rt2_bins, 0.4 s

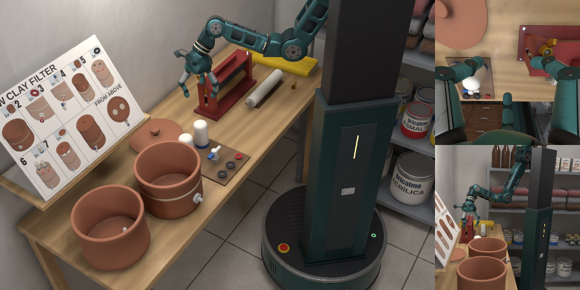R 153 463 941, 0 1 -100, 31 -95 -1, 87, tips 0 -52 152, 44 26 152, -45 26 152. Base. Camera -1302 531 2021, 73 -6 -68, -13 -99 -6

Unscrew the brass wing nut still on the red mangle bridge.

0 149 121 128 128 128 128 109 128 128 128 129 128 129 128 128 128 128 128 128
